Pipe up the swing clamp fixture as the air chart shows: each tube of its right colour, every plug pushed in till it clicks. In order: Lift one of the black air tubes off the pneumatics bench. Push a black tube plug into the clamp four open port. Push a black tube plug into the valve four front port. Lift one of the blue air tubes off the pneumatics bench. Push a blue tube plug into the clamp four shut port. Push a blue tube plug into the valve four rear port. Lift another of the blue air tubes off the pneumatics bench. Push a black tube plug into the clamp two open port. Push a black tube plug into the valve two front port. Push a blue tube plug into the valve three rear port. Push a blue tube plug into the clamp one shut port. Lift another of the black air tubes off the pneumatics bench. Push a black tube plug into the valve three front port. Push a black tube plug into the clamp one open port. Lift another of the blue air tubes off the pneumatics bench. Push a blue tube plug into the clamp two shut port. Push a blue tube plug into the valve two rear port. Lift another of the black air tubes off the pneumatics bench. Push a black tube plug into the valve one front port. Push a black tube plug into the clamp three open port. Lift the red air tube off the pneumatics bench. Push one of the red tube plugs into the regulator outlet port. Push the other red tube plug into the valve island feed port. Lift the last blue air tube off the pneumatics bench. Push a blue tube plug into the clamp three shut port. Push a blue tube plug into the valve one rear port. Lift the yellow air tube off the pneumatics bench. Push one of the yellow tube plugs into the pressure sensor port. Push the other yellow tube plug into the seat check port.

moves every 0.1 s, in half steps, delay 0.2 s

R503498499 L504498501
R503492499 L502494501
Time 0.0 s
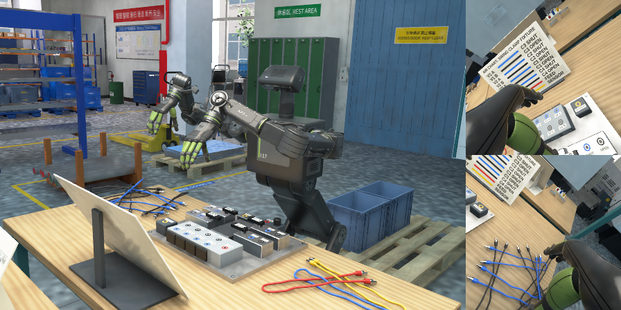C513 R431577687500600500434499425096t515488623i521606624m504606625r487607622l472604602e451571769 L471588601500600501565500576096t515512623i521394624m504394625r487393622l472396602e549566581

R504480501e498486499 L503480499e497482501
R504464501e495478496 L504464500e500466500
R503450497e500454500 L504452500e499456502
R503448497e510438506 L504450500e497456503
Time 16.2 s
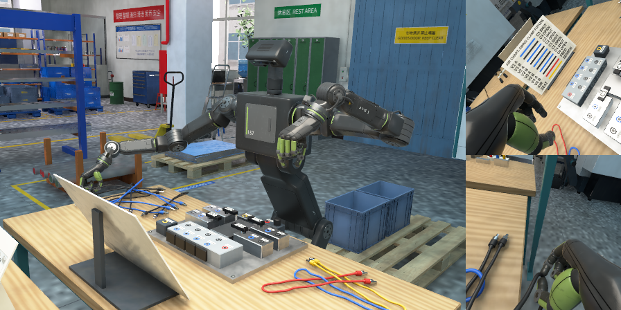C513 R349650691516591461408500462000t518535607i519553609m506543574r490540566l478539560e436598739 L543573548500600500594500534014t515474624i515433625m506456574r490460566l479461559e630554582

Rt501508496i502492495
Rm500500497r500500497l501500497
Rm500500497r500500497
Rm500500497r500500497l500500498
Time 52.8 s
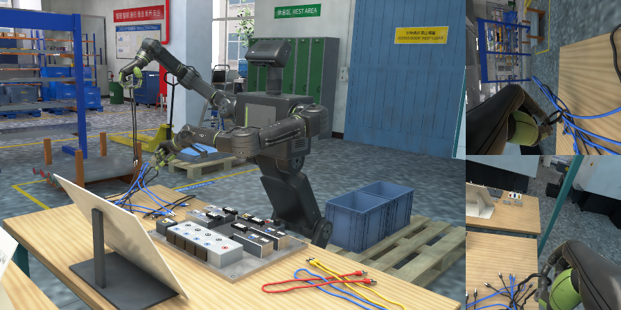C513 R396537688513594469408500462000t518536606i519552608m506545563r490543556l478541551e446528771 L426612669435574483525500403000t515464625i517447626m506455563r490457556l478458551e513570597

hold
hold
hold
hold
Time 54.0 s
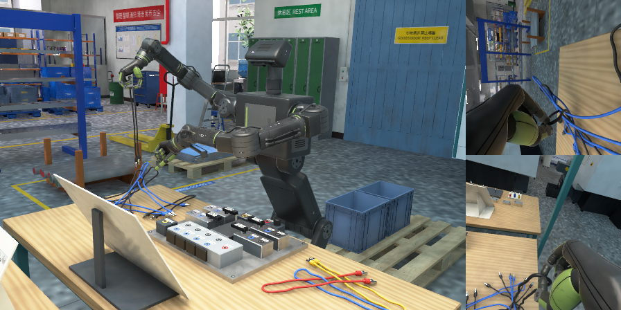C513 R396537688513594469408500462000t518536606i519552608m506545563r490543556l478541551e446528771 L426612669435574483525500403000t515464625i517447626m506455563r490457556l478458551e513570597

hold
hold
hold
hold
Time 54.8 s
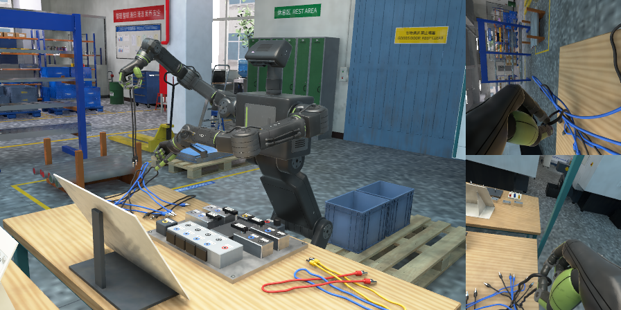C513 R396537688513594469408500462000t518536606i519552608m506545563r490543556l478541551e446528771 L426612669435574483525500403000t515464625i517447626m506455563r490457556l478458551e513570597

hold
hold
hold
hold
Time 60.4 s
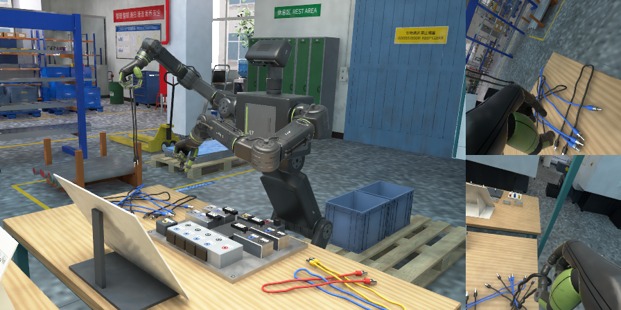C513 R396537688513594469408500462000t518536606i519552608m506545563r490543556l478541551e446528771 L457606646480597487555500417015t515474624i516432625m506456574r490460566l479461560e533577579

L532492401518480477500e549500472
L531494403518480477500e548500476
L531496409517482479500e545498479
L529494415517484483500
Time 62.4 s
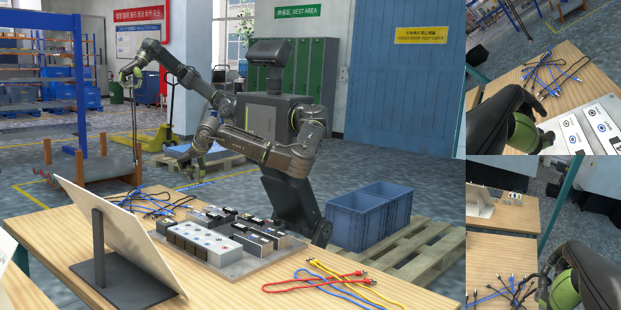C513 R396537688513594469408500462000t518536606i519552608m506545563r490543556l478541551e446528771 L471603606511598513576500435015t515474624i516432625m506456574r490460566l479461560e553577569

hold
hold
hold
hold
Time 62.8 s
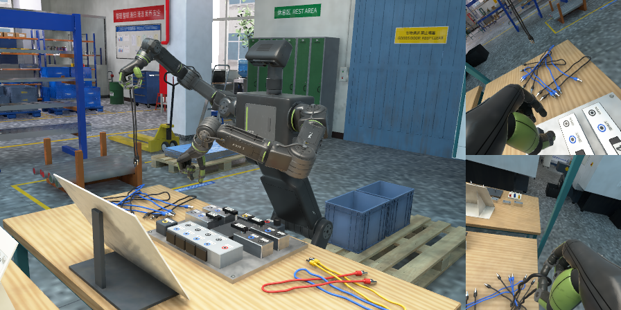C513 R396537688513594469408500462000t518536606i519552608m506545563r490543556l478541551e446528771 L471603606511598513576500435015t515474624i516432625m506456574r490460566l479461560e553577569

hold
hold
hold
hold
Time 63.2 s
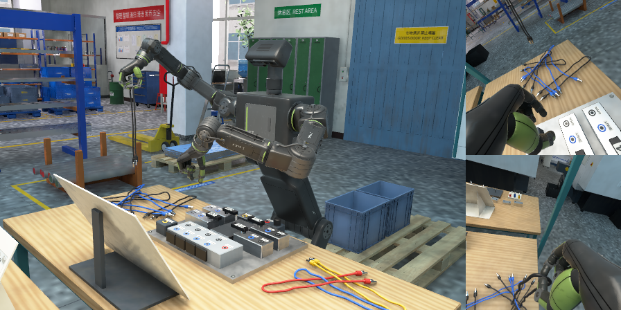C513 R396537688513594469408500462000t518536606i519552608m506545563r490543556l478541551e446528771 L471603606511598513576500435015t515474624i516432625m506456574r490460566l479461560e553577569

hold
hold
hold
hold
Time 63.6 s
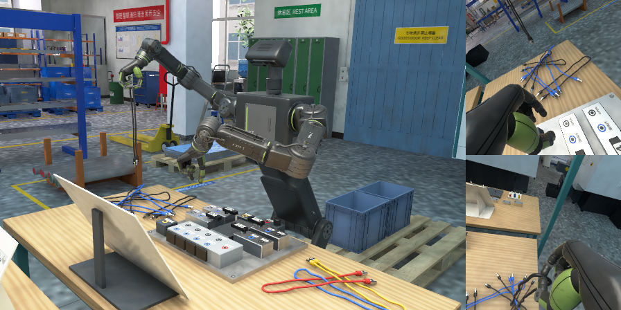C513 R396537688513594469408500462000t518536606i519552608m506545563r490543556l478541551e446528771 L471603606511598513576500435015t515474624i516432625m506456574r490460566l479461560e553577569

hold
hold
hold
hold
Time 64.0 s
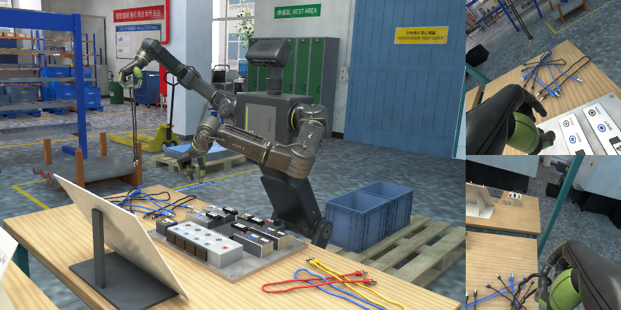C513 R396537688513594469408500462000t518536606i519552608m506545563r490543556l478541551e446528771 L471603606511598513576500435015t515474624i516432625m506456574r490460566l479461560e553577569

hold
hold
hold
hold
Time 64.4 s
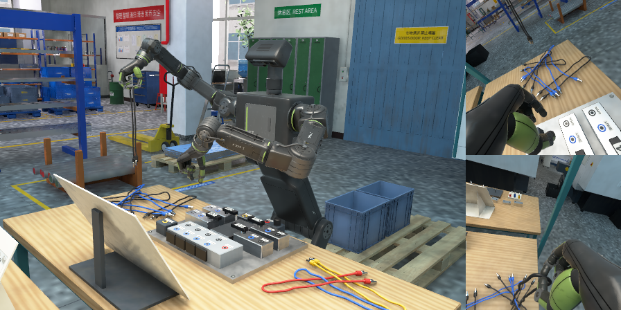C513 R396537688513594469408500462000t518536606i519552608m506545563r490543556l478541551e446528771 L471603606511598513576500435015t515474624i516432625m506456574r490460566l479461560e553577569

hold
hold
hold
hold
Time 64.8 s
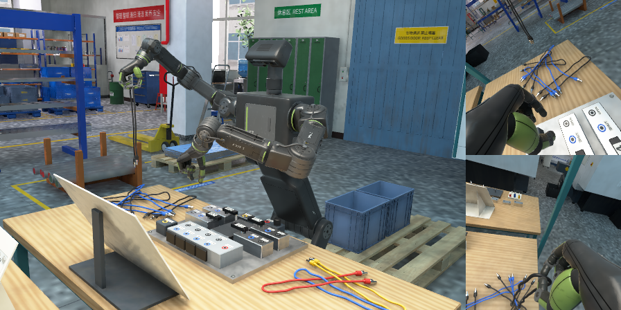C513 R396537688513594469408500462000t518536606i519552608m506545563r490543556l478541551e446528771 L471603606511598513576500435015t515474624i516432625m506456574r490460566l479461560e553577569

hold
hold
hold
hold
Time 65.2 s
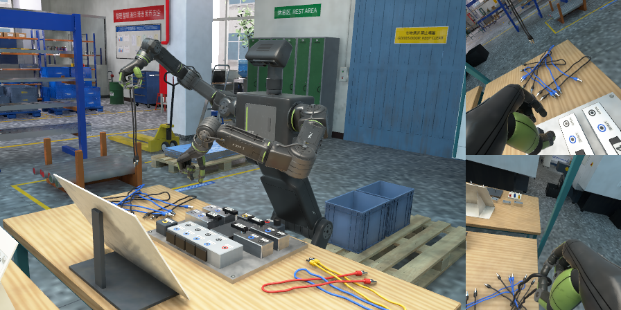C513 R396537688513594469408500462000t518536606i519552608m506545563r490543556l478541551e446528771 L471603606511598513576500435015t515474624i516432625m506456574r490460566l479461560e553577569

hold
hold
hold
hold
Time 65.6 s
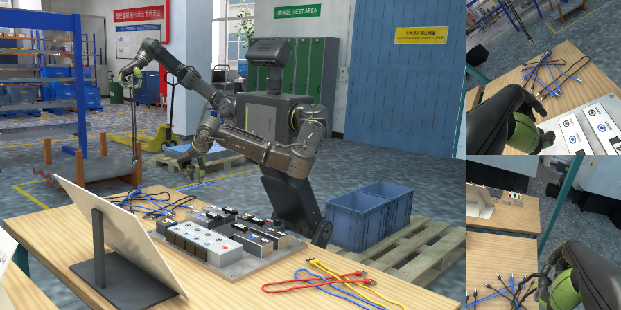C513 R396537688513594469408500462000t518536606i519552608m506545563r490543556l478541551e446528771 L471603606511598513576500435015t515474624i516432625m506456574r490460566l479461560e553577569

hold
hold
hold
hold
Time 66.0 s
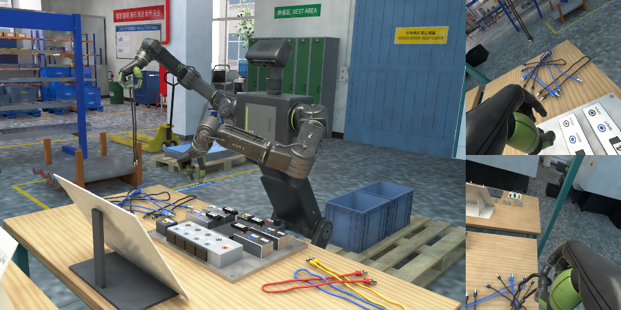C513 R396537688513594469408500462000t518536606i519552608m506545563r490543556l478541551e446528771 L471603606511598513576500435015t515474624i516432625m506456574r490460566l479461560e553577569

R515504484502486501500
R528510466503470503500
R534514457505464504500
R534514455505464504500
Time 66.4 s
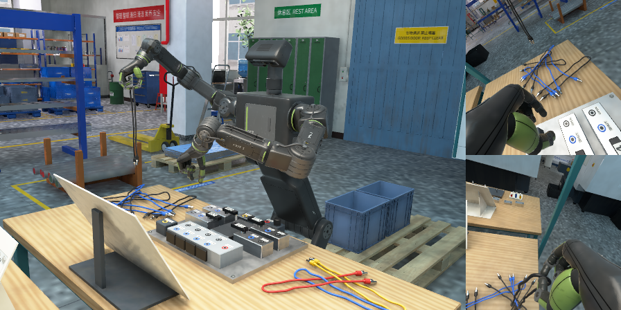C513 R397538686515594471411500455000t518536606i519552608m506545563r490543556l478541551e446527770 L471603606511598513576500435015t515474624i516432625m506456574r490460566l479461560e553577569

R536514456505464504500
R536514456505464504500
R536514458503464503500
R536516458503464503500
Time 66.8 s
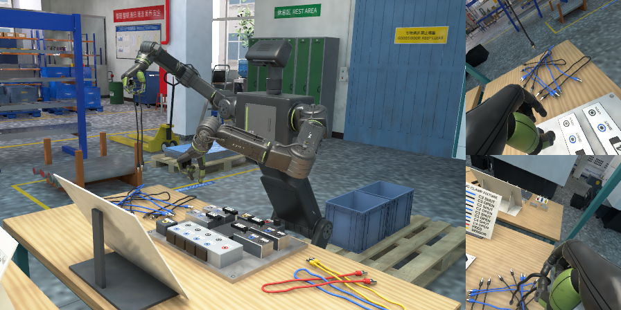C513 R405542675519596481429500430000t518536606i519552608m506545563r490543556l478541551e444524766 L471603606511598513576500435015t515474624i516432625m506456574r490460566l479461560e553577569

R536516456502464505500
R536514456502464505500
R536514456502464505500
R536514456502464505500
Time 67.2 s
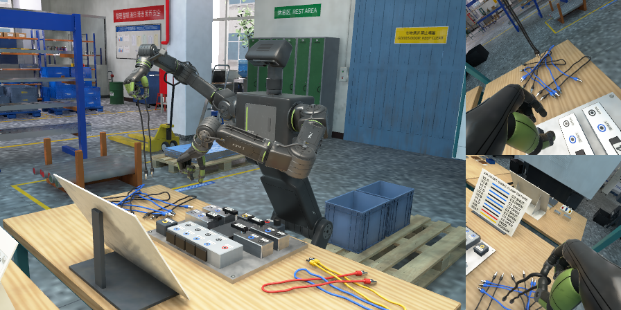C513 R411546667520597488448500415000t518536606i519552608m506545563r490543556l478541551e442520760 L471603606511598513576500435015t515474624i516432625m506456574r490460566l479461560e553577569

R536514458500464506500
R536514458500464506500
R536514458500464504500
R536514456500464504500
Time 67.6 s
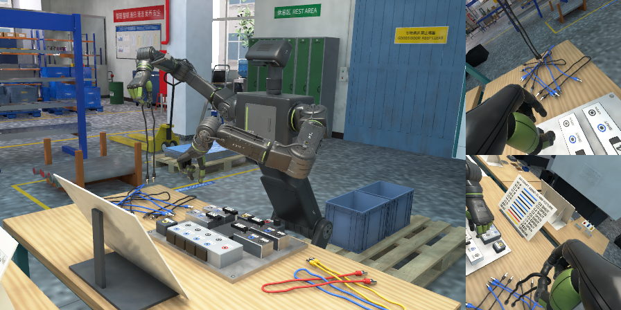C513 R418550658517598495473500404000t518536606i519552608m506545563r490543556l478541551e439517752 L471603606511598513576500435015t515474624i516432625m506456574r490460566l479461560e553577569

R537516459500464506500
R537516459500464506500
R537516459498464506500
R537518461498464506500
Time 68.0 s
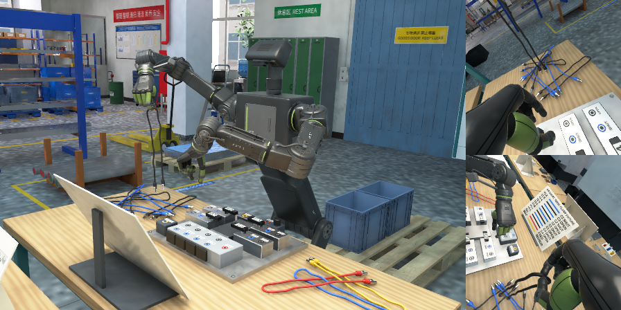C513 R425553648513599501501500400000t518536606i519552608m506545563r490543556l478541551e436515743 L471603606511598513576500435015t515474624i516432625m506456574r490460566l479461560e553577569

R539520461498464506500
R538522463498464506500
R537524465497464507500
R538524468496464505500
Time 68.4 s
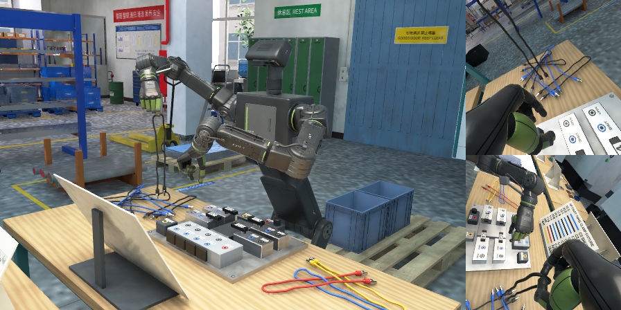C513 R434559638508600503531500405000t518536606i519553608m506545563r490543556l478541551e433515733 L471603606511598513576500435015t515474624i516432625m506456574r490460566l479461560e553577569

R539528470496464505500
R539534477496464505500
R536538490496464505500
R536540506496466505500 L499500502500498500500
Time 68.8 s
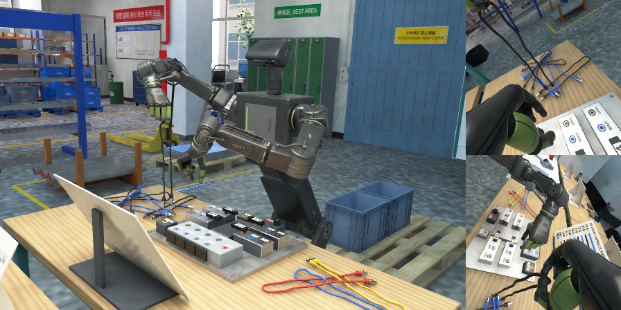C513 R440565632503600502553500415000t518536606i519553608m506545563r490543556l478541551e430518724 L471603606511598513576500435015t515474624i516432625m506456574r490460566l479461560e553577569

R547542527497478503500 L486512509504496495500
R559542547497490501500 L470528516510494491500
R566528562498496499500 L455542521515490489500
R570514568 L448548525518488488500
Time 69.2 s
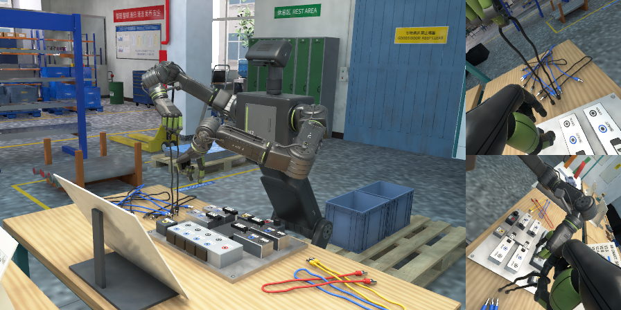C513 R449574635500600500570500428000t518536606i519553608m506545563r490543556l478541551e429521726 L469605607514598516577500437015t515474624i516432625m506456574r490460566l479461560e549579571

R563506563 L445552526518488486500
R554502553 L443554525520488486500
R544498541 L449550521517488489500
R533498530502500501500 L456544519514488491500
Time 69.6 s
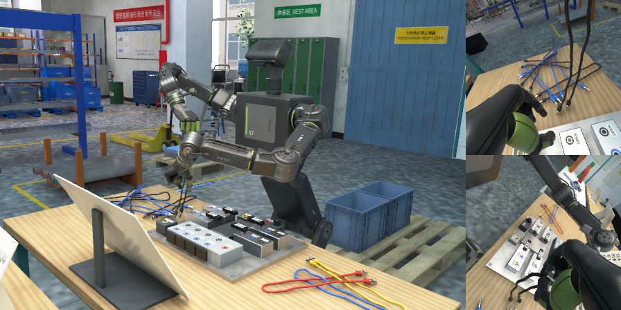C513 R463578648500600499570500429000t518536606i519553608m506545563r490543556l478541551e430522738 L457616613522592531582499443015t515474624i516432625m506456574r490460566l479461560e537584579

R521498517 L464534516511492494500
L471526514507496498500
L486514508
L499504502500498500500
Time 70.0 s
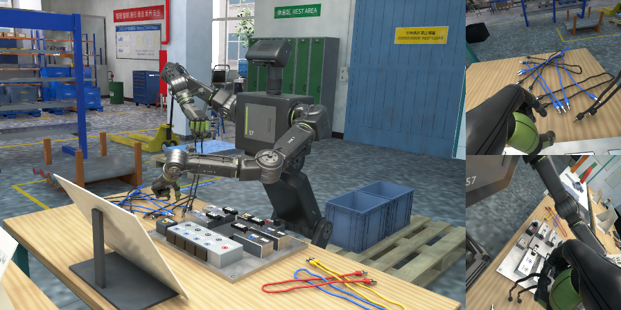C513 R469578654499600500570500429000t518536606i519553608m506545563r490543556l478541551e431522741 L446626618526587543586500449015t515474624i516432625m506456574r490460566l479461560e528587587

hold
hold
L511506517486500508500
L519516535475500514500e533508476
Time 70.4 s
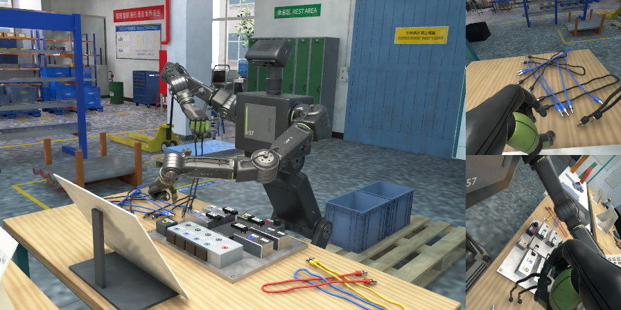C513 R469578654500600500570500429000t518536606i519553608m506545563r490543556l478541551e431522741 L446626618526586543586500450015t515474624i516432625m506456574r490460566l479461560e528587587

L525518542472500517500
L526518542472502517500
L526520544472502517500
L526522544472500517500
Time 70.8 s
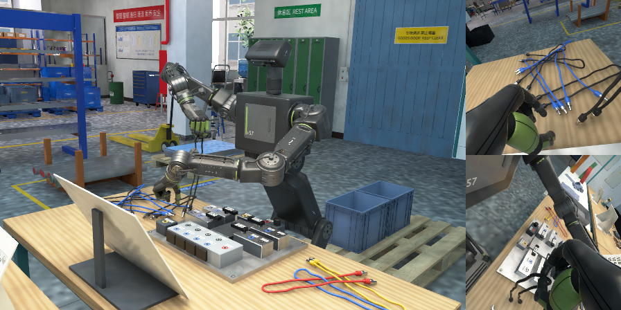C513 R469578654500600500570500429000t518536606i519553608m506545563r490543556l478541551e431522741 L449630624517595527587499450015t515474624i516432625m506456574r490460566l479461560e536589583

L526524544472500517500
L525526542472502517500
L523528539477502515500
L521528534483500511500
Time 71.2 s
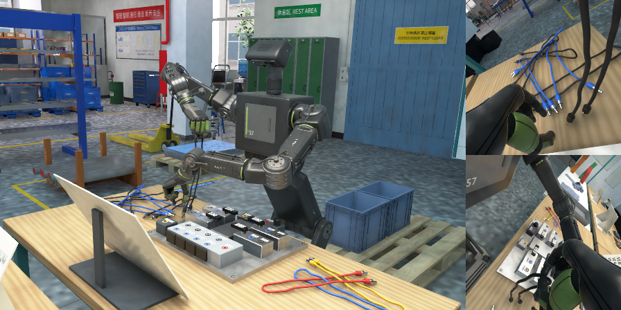C513 R468578654500600500570500429000t518536606i519553608m506545563r490543556l478541551e431522741 L453636633504600506587499450015t515474624i516432625m506456574r490460566l479461560e539591582

L518524526489500506500
L515518521
L509510510500500500500
L505502504
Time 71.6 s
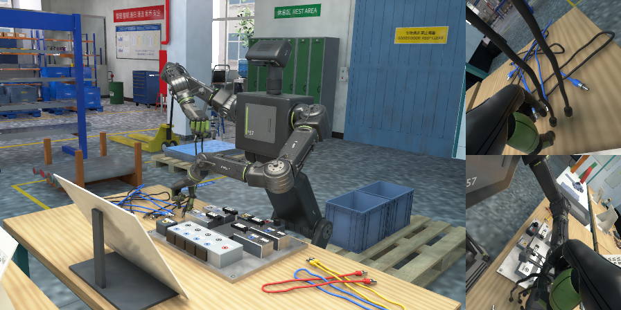C513 R468578654500600500570500429000t518536606i519553608m506545563r490543556l478541551e431522741 L457643639497600494587500450015t515474624i516432625m506456574r490460566l479461560e540595583

hold
hold
L503500497
L503502497t500495500i500504500
L503502497
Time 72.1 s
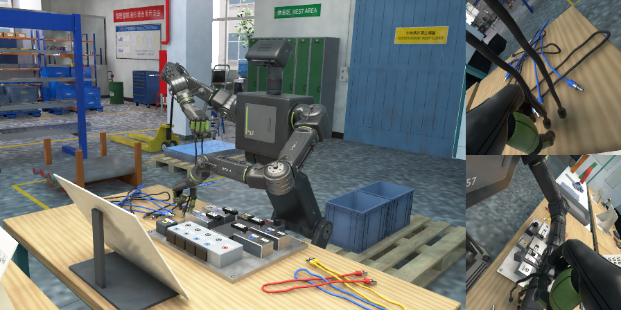C513 R468578654500600500570500429000t518536606i519553608m506545563r490543556l478541551e431522741 L457643640498600495587499450015t515474624i516432625m506456574r490460566l479461560e540595584

Lt500495500i500504500
Lt500496500i500504500
Lt500496500i500504500
Lt500496500i500504500
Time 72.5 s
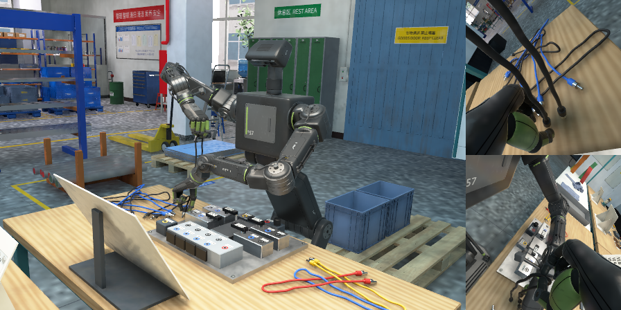C513 R468578654500600500570500429000t518536606i519553608m506545563r490543556l478541551e431522741 L457644639498600495587499450007t515468624i516437625m506456574r490460566l479461560e540596584

Lt500496500
Lt500495498i500505498r500500499
Lt501486495i502515495m500500498r500500497l500500498
Lt502478490i504523490m500500497
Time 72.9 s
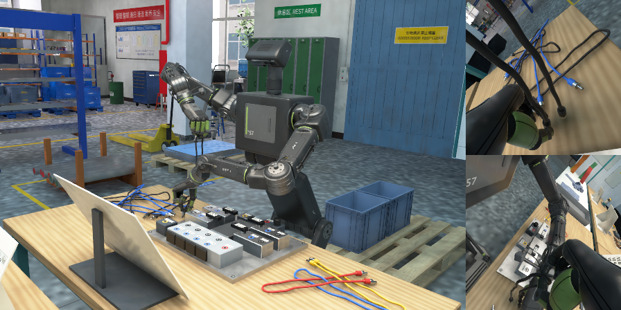C513 R468578654500600500570500429000t518536606i519553608m506545563r490543556l478541551e431522741 L457644639498600495587499450003t515466625i515439626m506456574r490460566l479461560e540596584

Lt503477490i505524489m500500497r500500497l501500497
Lt503477491m500500497r500500497
Lm500500497r500500497l501499497
Li504523490m500500497r500500497
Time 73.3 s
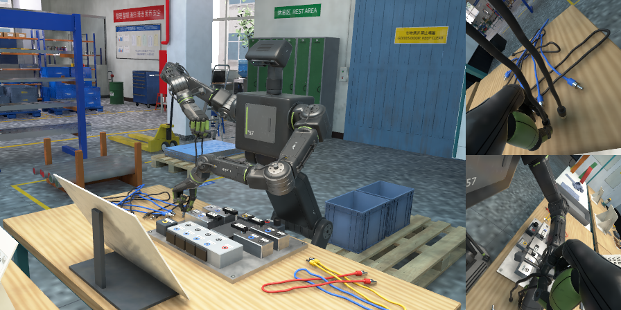C513 R468578654500600500570500429000t518536606i519553608m506545563r490543556l478541551e431522741 L457644639498600495587499450001t515464623i516441625m506456571r490460563l479461557e540596584

Lm500500497r500500497l500500498
R502498501 L502494501i504523490m500500497l500500498
R495500509 L502478501t505478491m500500497r500499497l500500498
R487500516 L504458500503500499500
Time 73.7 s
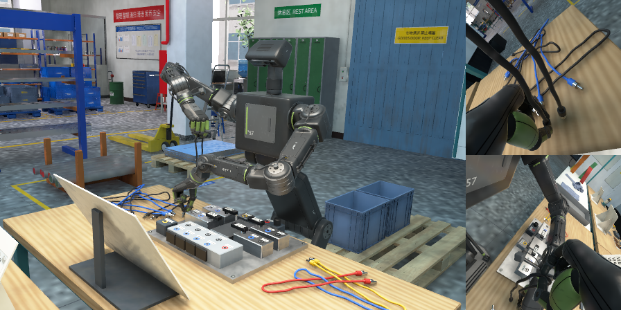C513 R468578654500600500570500429000t518536606i519553608m506545563r490543556l478541551e431522741 L457644639498600495587499450000t513463623i521441625m506456567r490460559l479461554e540596584

R482502523 L508442490511500494500t508477491m500499497l500499499e499466480
R480502524 L512434481521500489500
R481502521 L520436469527500485500r499499499l500499499
R485502516 L530444462531500482500
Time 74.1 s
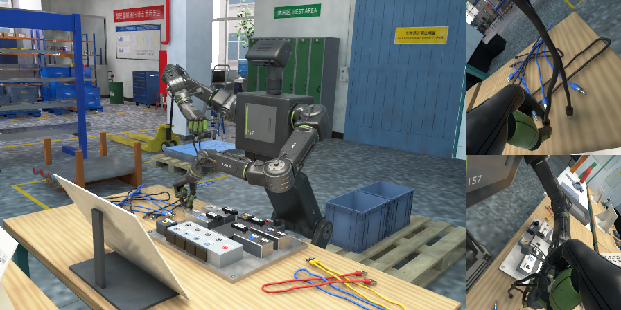C513 R464579658500600500570500429000t518536606i519553608m506545563r490543556l478541551e431526746 L459633638502600503586500450001t515464624i516441625m507455563r491459557l479460552e541590580

R491500512 L537454454533498483500
R495500507 L541466449533498483500r500498499l500499499
R504500500 L544480446531500482500
R511500494 L546490447529500481500
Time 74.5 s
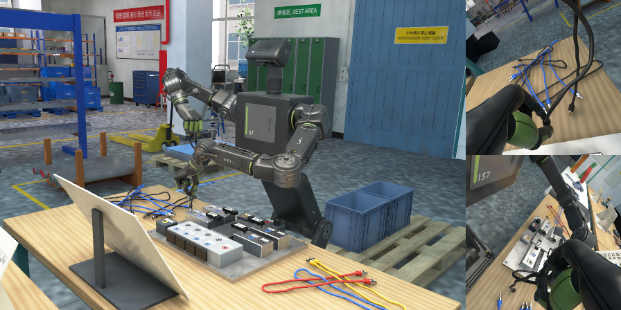C513 R461579661500600500570500429000t518536606i519553608m506545563r490543556l478541551e432528750 L465624630513596523587500450001t516464624i516441625m507455563r490458556l478459551e549587574

R518498486 L544500453525500486500
R522496483 L537506461516500491500
R516496487 L522504476508500495500
hold
